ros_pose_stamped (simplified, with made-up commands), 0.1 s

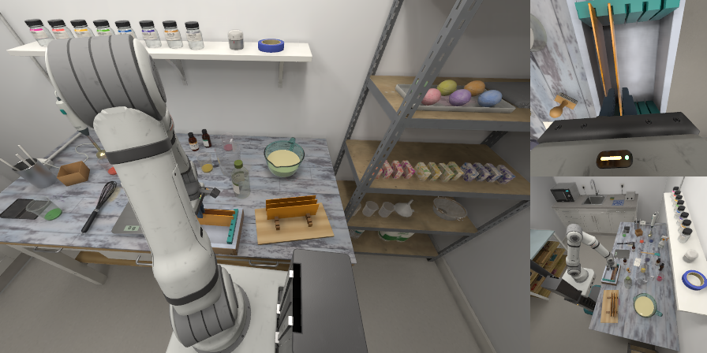R 224 -315 106, 1 0 -100, -2 100 0, 13. Base. Head -84 47. Camera -68 70 757, 7 -68 -73, -99 -11 0
pose: {position: {x: 0.2236, y: -0.3147, z: 0.1063}, orientation: {x: -0.011, y: 1.000, z: 0.001, w: 0.003}}
gripper: {position: 0.0127}
base: {forward: 0.0000, left: 0.0000, turn_left: 0.000}
head: {pan: -1.465, tilt: 0.820}

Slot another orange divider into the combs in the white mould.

pose: {position: {x: 0.1940, y: -0.3199, z: 0.1331}, orientation: {x: -0.020, y: 1.000, z: 0.001, w: 0.003}}
